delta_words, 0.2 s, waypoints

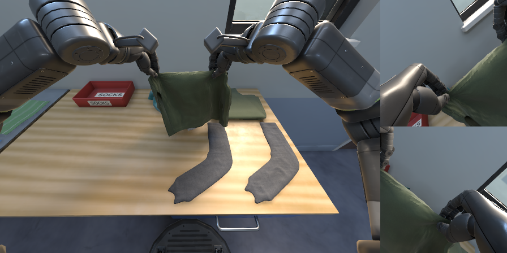R 77 189 393, -14 93 35, -23 -37 90, 1, tips 16 42 123, 20 60 126, 3 58 126, -13 53 122, -28 54 109. L -111 189 390, 12 93 35, -20 37 -91, 0, tips 15 -46 122, 17 -59 127, 4 -56 124, -12 -51 122, -28 -53 109. Base. Head -1 39. Camera 1266, 0 75 66, 100 0 0

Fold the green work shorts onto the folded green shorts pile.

R right 0 tipaway 0 close 1t503525488i500482493m501491496r500499499l500500500 L left 1 tipnear 1t503477488i502521492m501505498r500499500l500499500 B508383501
